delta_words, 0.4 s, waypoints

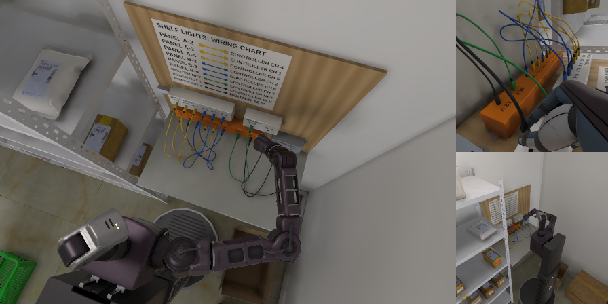R 157 908 360, 33 73 61, -94 16 31, 1, tips 11 29 105, 13 49 107, 5 37 57, -8 35 50, -18 34 46. Base. Camera 1977, 1 94 33, 100 -1 0

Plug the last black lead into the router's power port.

R right 4 down 1 away 15 tipaway 0 close 1t501508498i501491498m500500500r500500500l500500500
